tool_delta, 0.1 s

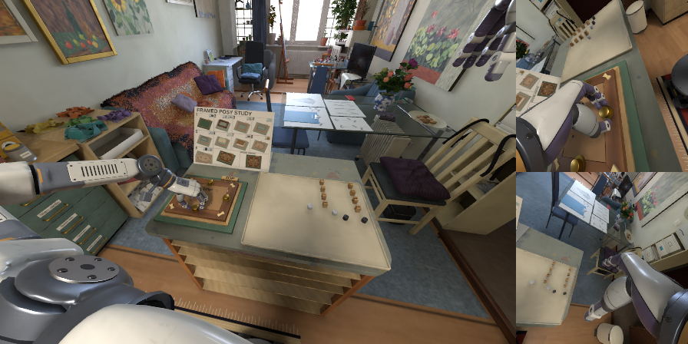R 373 56 339, 0 100 0, 42 0 91, 96, tips 15 -12 123, 21 106 124, 4 106 125, -13 107 122, -28 104 102. L -246 541 414, -1 100 -1, -99 -1 -17, 28, tips 14 -25 124, 23 -69 125, 6 -68 125, -10 -40 65, -22 -40 58. Base. Head 25 41. Camera 600, 0 66 75, 100 0 0

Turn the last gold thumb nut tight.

R500501500 L500499500501500467500t500500500i500500500m500500500r500499500l500500501 B500500500
